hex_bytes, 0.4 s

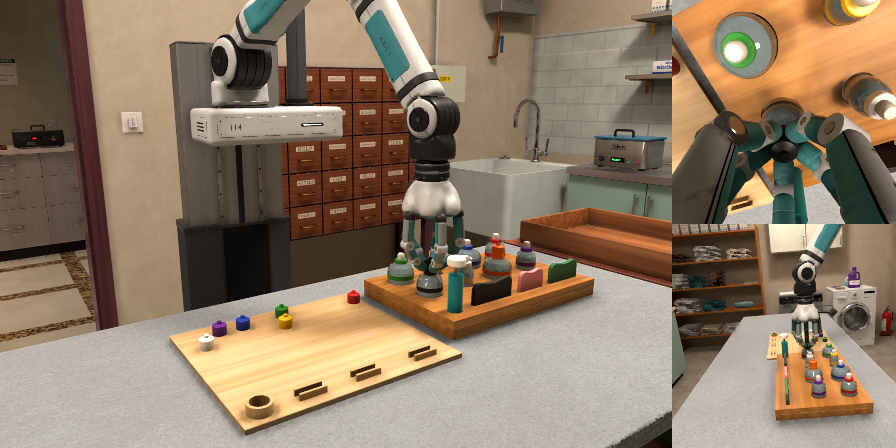R 164 289 929, 1 100 0, 72 -1 -69, 18, tips 0 -17 146, 16 -6 146, 10 13 145, -10 14 146, -16 -6 145. Base. Camera 382, 0 23 97, 100 1 0

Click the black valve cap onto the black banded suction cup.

7FD8156FD800800800FB2800800800800800800800800800800800800800800800804800800
